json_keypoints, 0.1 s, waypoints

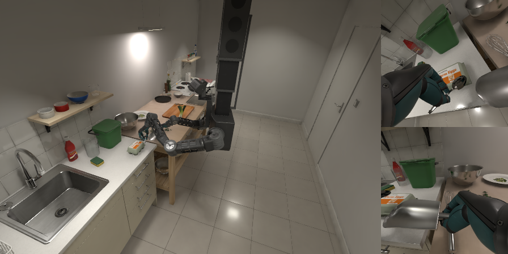R 579 -188 66, 29 55 -79, 91 -42 4, 0, tips 16 46 121, 22 53 126, 6 45 123, -11 53 119. L 634 15 147, -18 11 -98, -98 -5 17, 2, tips 15 -37 125, 21 -54 126, 4 -53 125, -13 -49 121. Base. Camera 163 1379 1088, 5 -86 -50, -100 -8 4
{"right": {"points": [544.2, -253.7, 160.3, 569.9, -183.9, 65.7, 588.1, -192.2, 66.6], "thumb": [16.2, 46.2, 121.0], "index": [21.6, 52.6, 125.7], "middle": [6.0, 44.6, 123.0], "ring": [-11.5, 53.4, 119.4]}, "left": {"points": [655.5, 1.4, 264.8, 623.6, 14.0, 149.3, 645.1, 15.2, 145.6], "thumb": [14.8, -36.8, 124.9], "index": [21.4, -53.8, 125.8], "middle": [3.7, -53.5, 124.6], "ring": [-12.6, -49.3, 121.1]}, "base": [0.0, 0.0, 0.000]}

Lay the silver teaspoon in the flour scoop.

{"right": {"points": [543.6, -254.3, 160.3, 569.3, -184.3, 65.7, 587.5, -192.7, 66.6], "thumb": [12.3, 73.2, 105.0], "index": [19.1, 29.7, 114.3], "middle": [4.8, 37.6, 118.8], "ring": [-11.5, 53.3, 119.4]}, "left": {"points": [645.1, -30.6, 264.2, 613.4, -14.7, 149.1, 633.1, -15.4, 145.4], "thumb": [14.9, -42.1, 123.5], "index": [21.1, -50.8, 124.8], "middle": [3.9, -51.4, 123.6], "ring": [-12.6, -49.5, 121.5]}, "base": [0.1, 0.4, 0.000]}
